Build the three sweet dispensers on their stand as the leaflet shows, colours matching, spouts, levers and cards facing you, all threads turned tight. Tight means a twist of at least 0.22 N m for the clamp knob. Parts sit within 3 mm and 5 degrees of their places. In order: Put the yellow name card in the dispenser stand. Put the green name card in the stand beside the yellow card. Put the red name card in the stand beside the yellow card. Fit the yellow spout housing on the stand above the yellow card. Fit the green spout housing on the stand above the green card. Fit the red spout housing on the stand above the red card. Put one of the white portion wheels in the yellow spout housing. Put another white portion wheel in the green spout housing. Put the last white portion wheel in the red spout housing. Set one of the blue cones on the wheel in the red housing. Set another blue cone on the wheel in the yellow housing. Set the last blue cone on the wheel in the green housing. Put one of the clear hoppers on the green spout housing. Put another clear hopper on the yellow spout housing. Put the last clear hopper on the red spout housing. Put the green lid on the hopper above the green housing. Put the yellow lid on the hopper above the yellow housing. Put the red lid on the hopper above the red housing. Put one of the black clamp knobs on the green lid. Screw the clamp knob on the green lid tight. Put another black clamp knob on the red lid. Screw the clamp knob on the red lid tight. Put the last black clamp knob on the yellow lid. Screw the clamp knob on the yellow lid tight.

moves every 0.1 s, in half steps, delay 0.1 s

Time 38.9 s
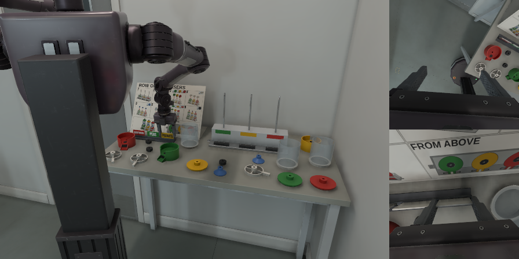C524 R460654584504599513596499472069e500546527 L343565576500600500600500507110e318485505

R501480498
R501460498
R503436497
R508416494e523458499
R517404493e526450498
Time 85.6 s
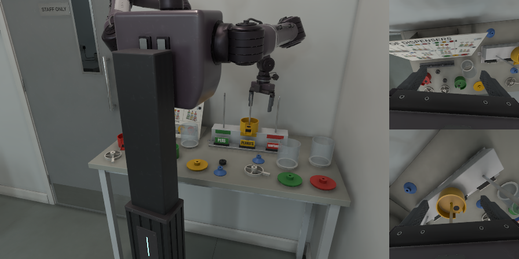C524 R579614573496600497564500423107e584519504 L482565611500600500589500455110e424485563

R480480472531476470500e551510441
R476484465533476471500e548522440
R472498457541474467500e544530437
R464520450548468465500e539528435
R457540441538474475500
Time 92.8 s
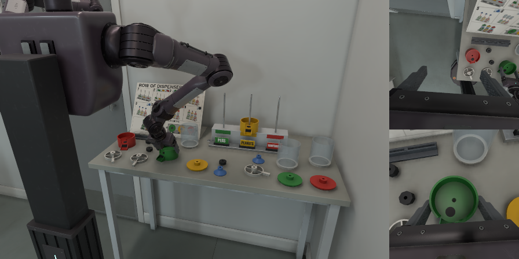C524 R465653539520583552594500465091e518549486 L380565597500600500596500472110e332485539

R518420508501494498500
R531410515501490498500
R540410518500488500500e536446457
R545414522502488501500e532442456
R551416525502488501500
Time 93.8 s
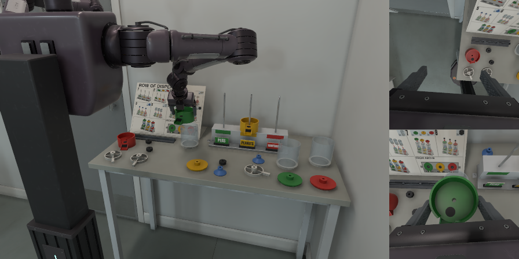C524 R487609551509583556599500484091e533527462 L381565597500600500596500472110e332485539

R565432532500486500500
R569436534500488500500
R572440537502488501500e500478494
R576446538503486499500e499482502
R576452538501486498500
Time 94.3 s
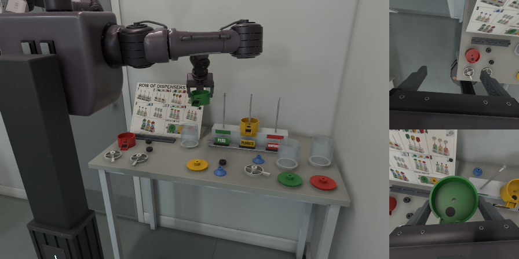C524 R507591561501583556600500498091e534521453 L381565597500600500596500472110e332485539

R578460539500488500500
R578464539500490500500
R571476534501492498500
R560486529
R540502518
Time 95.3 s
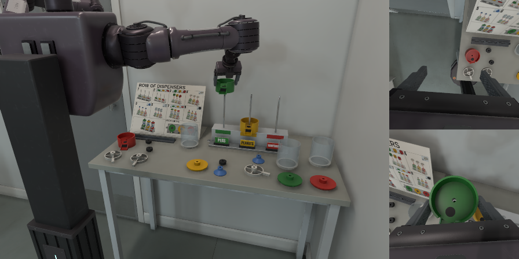C524 R535583575495583556600499509091e533519461 L381565597500600500596500472110e332485539

hold
R498502499
R496508499
R497512497
R497512497
R497516497
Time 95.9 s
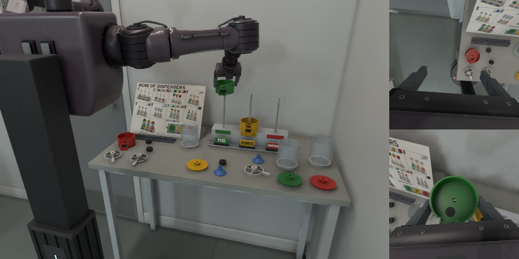C524 R535585575495583556600499509091e533520461 L381565597500600500596500472110e332485539

R497520497
R499520497
R498516499
R496508499
hold
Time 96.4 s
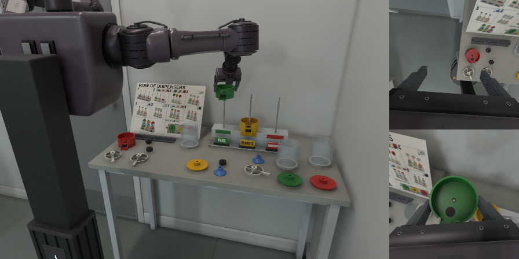C524 R535591575495583556600499509091e533521461 L381565597500600500596500472110e332485539

hold
hold
hold
R497520497e499502510
R497548497e497508514
R499572497e497518520
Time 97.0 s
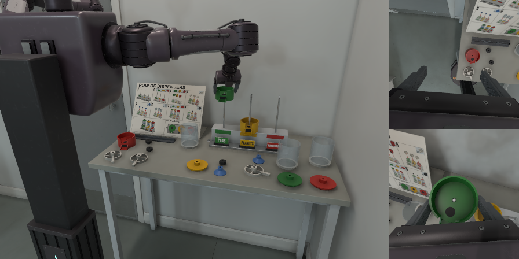C524 R535595575495583556600499509091e533522461 L381565597500600500596500472110e332485539

R498582499
R496588499
R497588497
R497580497
R497570497
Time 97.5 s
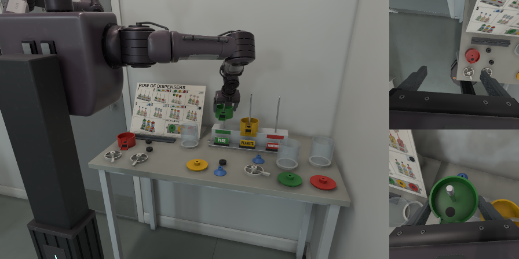C524 R535619575495583556600500509091e532529466 L381565597500600500596500472110e332485539

R497554497
R499538497
R497524497e492512518
R497516497e493506521
R497508497
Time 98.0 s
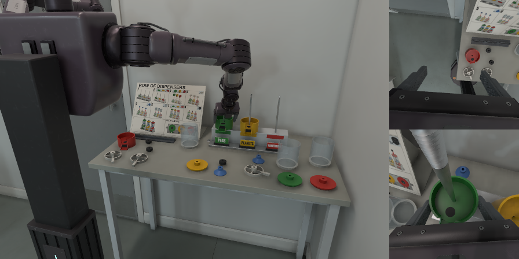C524 R535632575495583556600499509091e530535470 L381565597500600500596500472110e332485539

hold
hold
hold
R498498499500500500516
hold
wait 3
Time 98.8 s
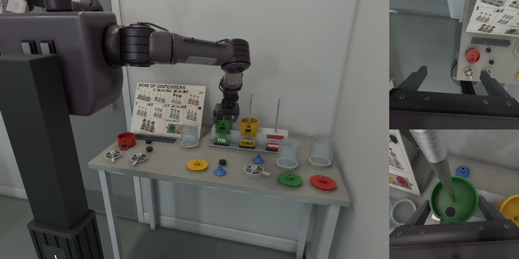C524 R535633575495583556600500509102e529535471 L381565597500600500596500472110e332485539

hold
R498496493
R498486474
R501470454
R500448443
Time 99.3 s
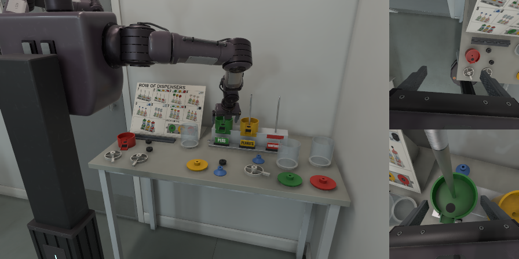C524 R535631572495583556600500509107e530534469 L381566597500600500596500472110e332485539

R489436444500500500460
R451456464500500500460
R410486486497502501460
R391502499e497502522
R390508501496502499460e495500534
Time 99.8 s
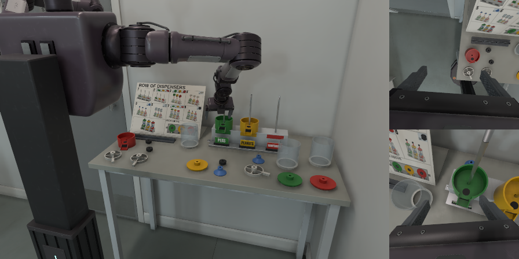C524 R522621562496583556600500508095e534530455 L381565596500600500596500472110e332485539

R393510498496504499464
R392512495
R392514493497502501500
R394514494497502501500
R394514496498502499500e476516566
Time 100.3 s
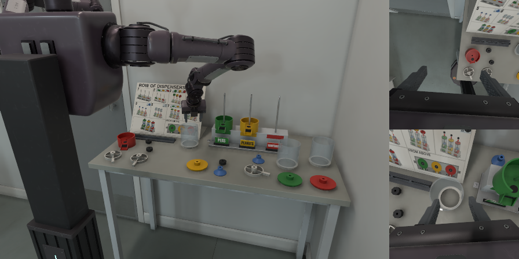C524 R493625562497585553600500505053e532532465 L381565597500600500596500472110e332485539

R393516498498504499500e469516574
R393514498498504499500e463522574
R394516494496502501500e455530571
R394516496496502501500e450530574
R394518494e442532571
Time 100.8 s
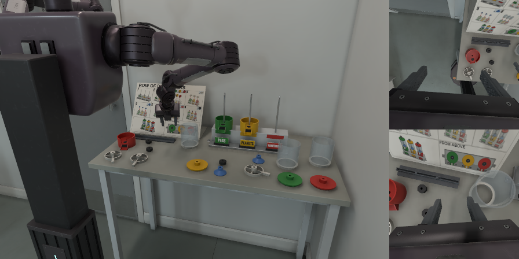C524 R463630561499586551600500502052e523538483 L380566597500600500596500472110e332485539

R394518494498502499500e433534568
R394518496497504501500e425534566
R396518497497504501500
R398518495498502499500
R398520495498502499500e409538543
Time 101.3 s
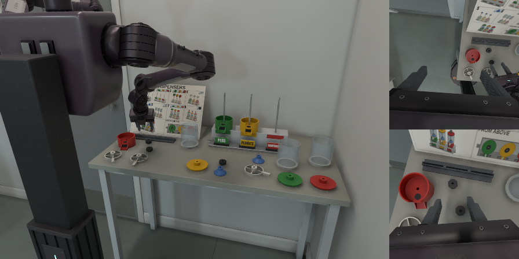C524 R434635561500587549600500499052e505548501 L380566597500600500596500472110e332485539

R401522494498502499500e407532538
R411522495497502501500e415530526
R425522496e429524516
R449522495
R472518497
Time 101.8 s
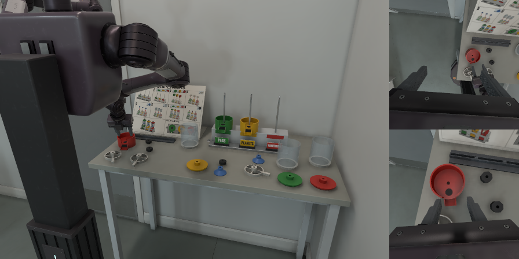C524 R409642561501588547600500498052e481557510 L380565597500600500596500472110e332485539

R491510497
hold
hold
R501498498
R501502498
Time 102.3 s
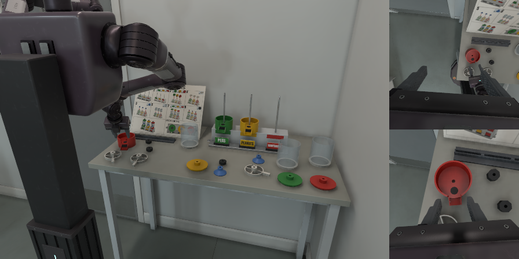C524 R407644561501588547600500498052e478559510 L380565597500600500596500472110e332485539

R501524496
R501550496
R503558497
R503552497e482512498
R501540496e481508500
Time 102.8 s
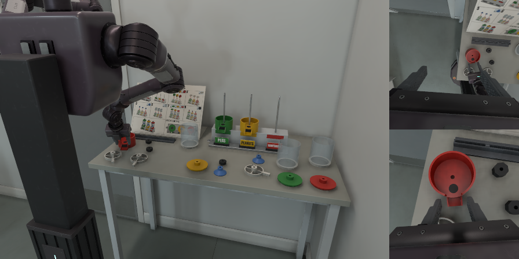C524 R407655561501588547600500498052e476562509 L380566597500600500596500472110e332485539

R501526498e485506499
R501512496
hold
hold
R503498499500500500460
R503498499500500500460
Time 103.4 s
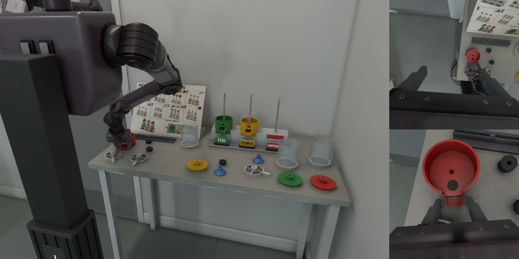C524 R407660560501588547600500498052e473563509 L380565597500600500596500472110e332485539

R501498498500500500460
R501498498500500500460
R501498498500500500464
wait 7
R501500496
hold
R503500497
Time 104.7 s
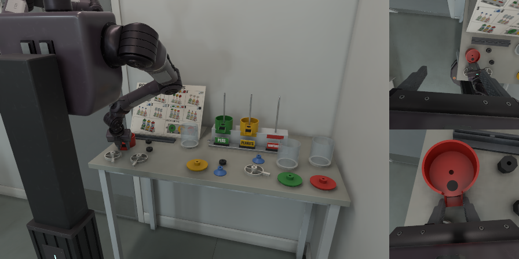C524 R407660560501588547600500498035e473563509 L380565597500600500596500472110e332485539

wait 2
R508482496
R516460497
R539442498
R561432493502502501500e566466497
R577426490e577458492
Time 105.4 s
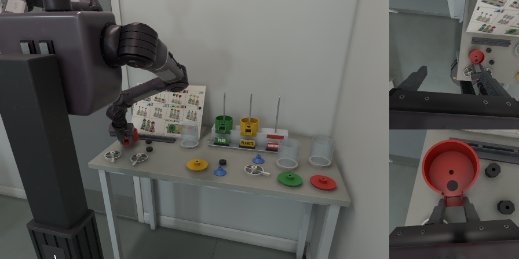C524 R413651560501588547600500498035e480560509 L380566597500600500596500472110e332485539

R584428490500504500500e579458484
R587430491e575458477
R587430491501504498500e573458472
R587430491501506498500e568456468
R587432491500506500500
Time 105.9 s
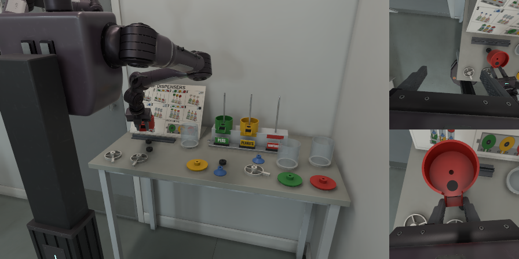C524 R436632558503588547600500494035e502548503 L380565597500600500596500472110e332485539

R587434491500504500500
R590434490500504500500
R592434491500506500500
R592436491501506498500e551456441
R592440491501504498500e547460436
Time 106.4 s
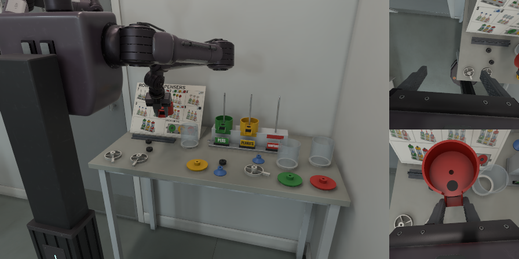C524 R461613556505588547599500489035e520537489 L380565597500600500596500472110e332485539

R592442491500504500500e543464430
R594444489500506500500
R596446490
R596452490502504501500
R598456491503506499500
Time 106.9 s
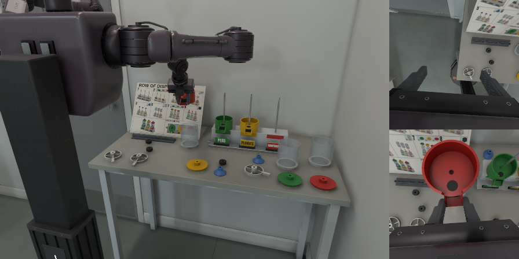C524 R488598553506588546599500486035e531528468 L381565597500600500596500472110e332485539

R600458491501506498500
R601462489500506500500
R602466490500506500500
R604470491501504498500
R605474489501504498500
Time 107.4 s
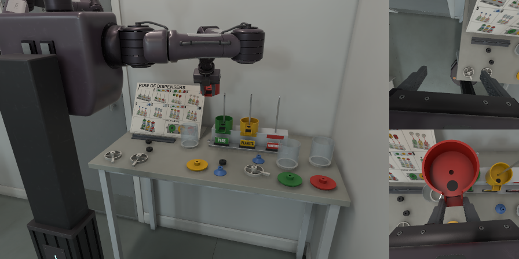C524 R516588551509588546598500481035e534525450 L381565597500600500596500472110e332485539

R605480489501506498500
R605486489501506498500
R605490489500506500500e503494492
R607492490e500494500
R607496490503504499500e501498504
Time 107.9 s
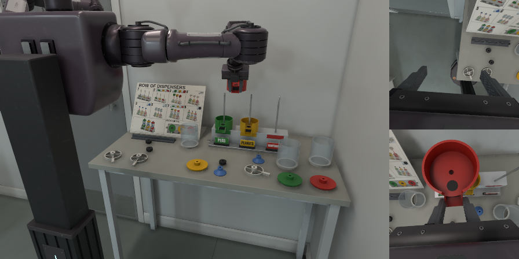C524 R547584548511589545597500476035e534524443 L381565597500600500596500472110e332485540

R605500489503506499500e502502513
R605500489501506498500e502500526
R605502489501504498500e501500536
R600502491501504498500e497498546
R590506490e495500553
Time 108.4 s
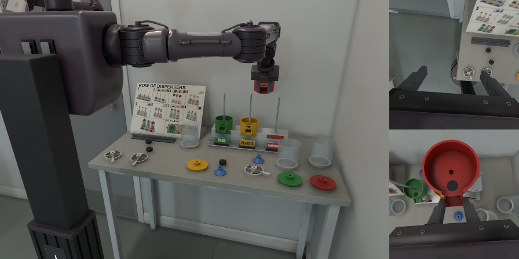C524 R578586546512588545596500473035e535523446 L381565597500600500596500472110e332485540

R577510492e496500556
R553516493
R529514495
R510508495
hold
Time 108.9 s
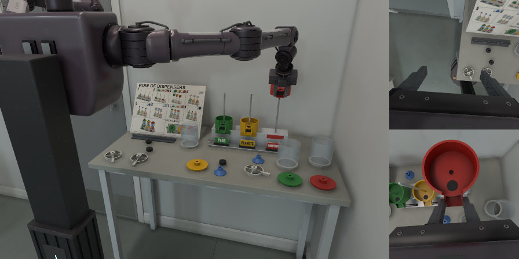C524 R594590544513588545596500472035e534524457 L381565597500600500596500472110e332485539

hold
hold
hold
hold
R494496500
R492496499
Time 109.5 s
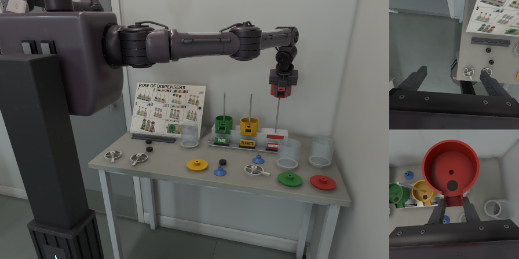C524 R594590544514588545596500472035e534524458 L381565597500600500596500472110e332485539

hold
hold
R494500498
R494506498
R495510496
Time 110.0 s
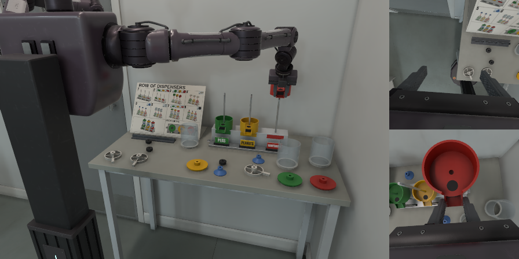C524 R594590545514588545596500472035e534524457 L381565597500600500596500472110e332485539

R495512496
R495516496
R495520496
R497518497
R496514499
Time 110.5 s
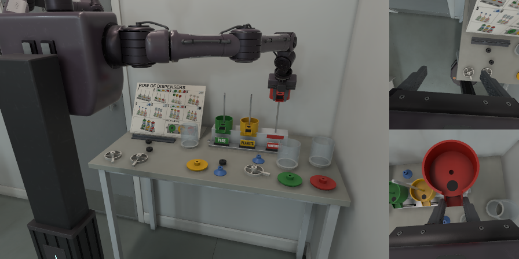C524 R593595544514588545596500472035e534526457 L381565597500600500596500472110e332485539

R496506499
hold
hold
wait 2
R495496496
hold
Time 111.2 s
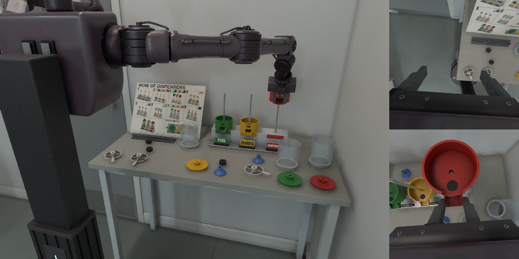C524 R594598544514588545596500472035e534526457 L381565597500600500596500472110e332485539

hold
R497520497
R497548497
R496570499
R496584499
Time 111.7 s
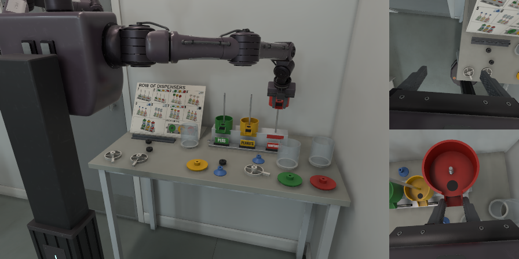C524 R594605544513588545596500472035e534528458 L381565597500600500596500472110e332485539

R497588497
R495586496
R495580496
R495570496
R497552497
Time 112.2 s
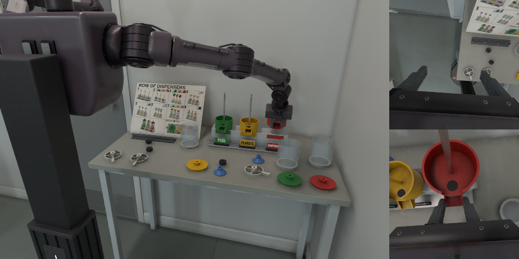C524 R594630544513588545596500472035e531539465 L381565597500600500596500472110e332485539

R497536497
R495524496
R495516496
R495506496
hold
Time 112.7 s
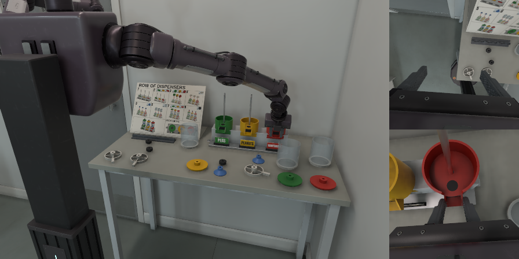C524 R594639544513588545596500472035e527546471 L381565597500600500596500472110e332485539

hold
R495496496
R497496497500500500512
Re496498511
hold
hold
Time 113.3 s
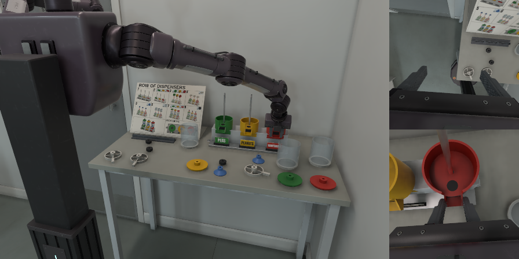C524 R594639544513588545596500472039e527546472 L381565597500600500596500472110e332485539

R493494496
R486484478
R473474461
R445476463
R417480476502500501497
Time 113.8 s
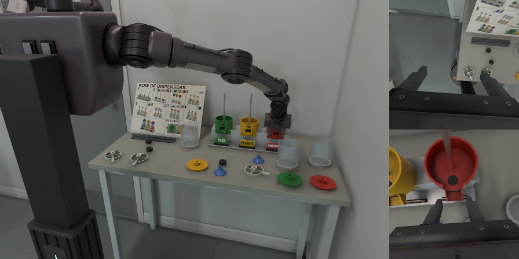C524 R592637540514588545596500472047e531541461 L381566597500600500596500472110e332485539

R399488492
R394494502
R391498510
R392502508
R394502509
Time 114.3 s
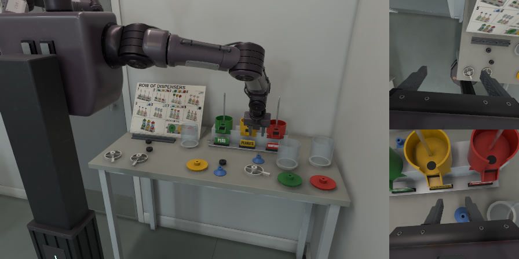C524 R566634538514588546596500471044e534535444 L381565597500600500596500472110e332485539

R394502507
R394502509
R393504510500498500500
R395504511500496500500
R393504510500492500500
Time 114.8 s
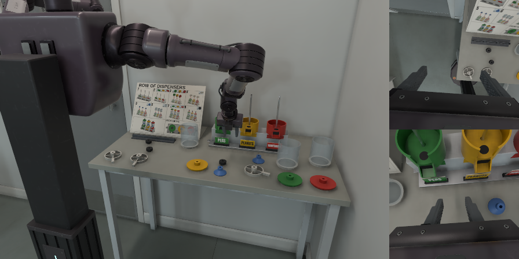C524 R537635541513588546596500472044e534536443 L381565597500600500596500472110e332485539

R392504508502490501500
R392504506504490499500
R394504502503490499500
R394504502502488501500
R392504500504488501500
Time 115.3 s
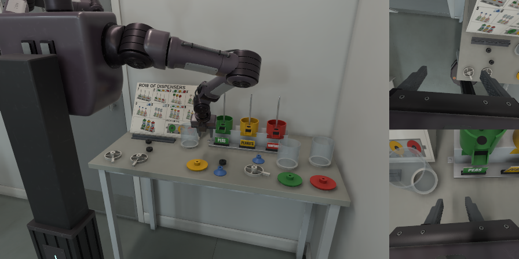C524 R507637544510587548598500480044e532542448 L381565597500600500596500472110e332485539

R393506498504490499500e489526539
R394504494503490499500
R393504492503488499500
R393508485504488501500
R396506484504490501500
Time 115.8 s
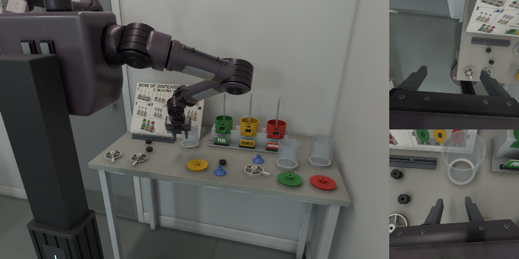C524 R478639543505586552600500491044e529550458 L381565597500600500596500472110e332485539

R397506480504490499500e474538540
R398508478504488499500e469536542
R398510476504490499500e465538541
R399514474504490499500e460538544
R411516476503492499500e460536544
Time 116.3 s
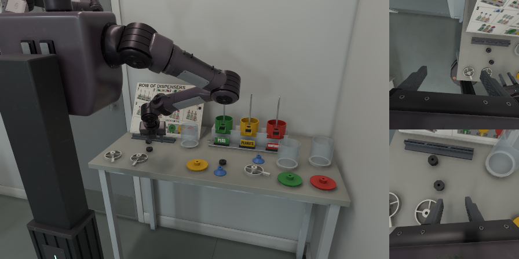C524 R449641538499583555600500501044e521561468 L380565597500600500596500472110e332485539

R426518481502496501500
R448520487502498501500
R468522489
R485514493
hold
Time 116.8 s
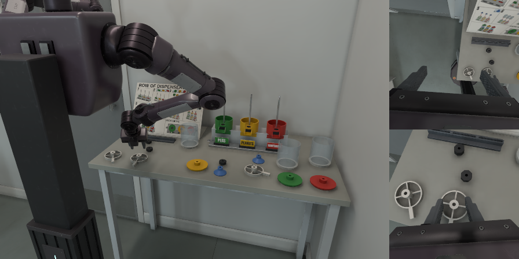C524 R431647534498583556600500505044e512568478 L380565597500600500596500472110e332485539

hold
hold
hold
R501500498
R505502497
R505502497
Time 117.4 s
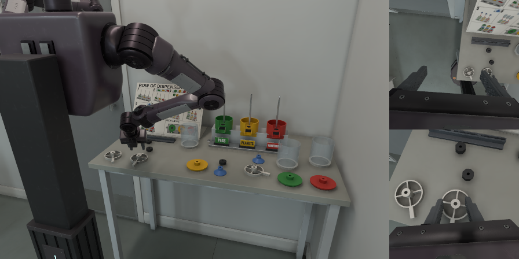C524 R430647534497583556600500505044e511568478 L380565597500600500596500472110e332485539

hold
hold
R499516497
R499532497
R501536498
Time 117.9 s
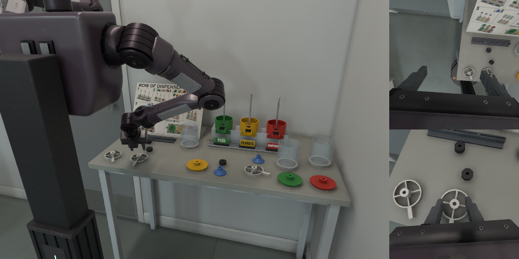C524 R431649534497583556600500505044e511568478 L380565597500600500596500472110e332485539

R501530498
R501524496
R499520496
hold
Re499498504
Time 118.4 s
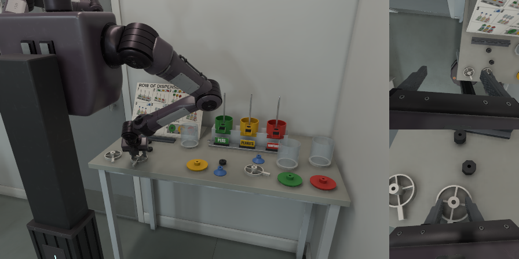C524 R431657534497583556600500505044e509570480 L380565597500600500596500472110e332485539

hold
R501500498500500500460
R501500498500500500460
R501500498500500500460
hold
hold
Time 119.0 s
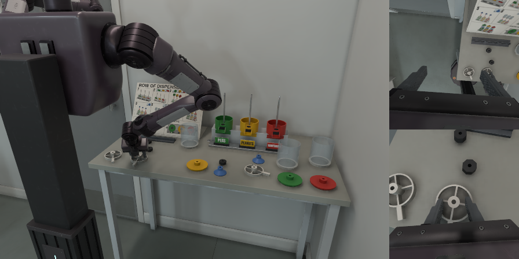C524 R431658534497583556600500505044e508569481 L380565597500600500596500472110e332485539

R501500496500500500471
hold
hold
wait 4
R501480498
R504458499
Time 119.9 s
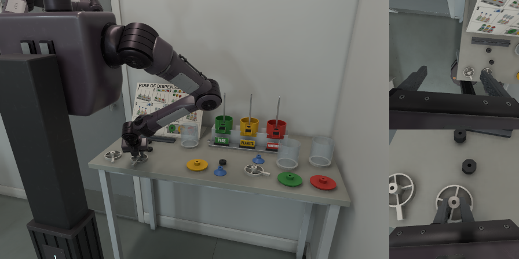C524 R431658534498583556600500505022e508569481 L380565597500600500596500472110e332485539

R520434503
R538418506e543474460
R556416510e546470450
R571420515500502500500e544470445
R580430519e540466450
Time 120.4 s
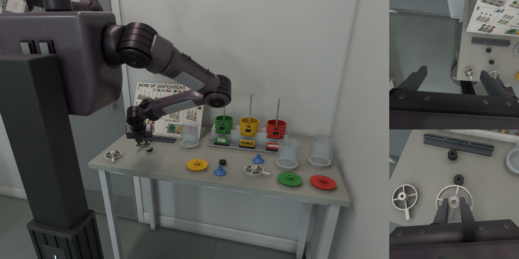C524 R439640536497583556600500505022e518564471 L380565597500600500596500472110e332485539

R586436520500502500500e537458458
R590442520e534452461
R592446520500502500500e531446464
R594450523
R594452523501502498500
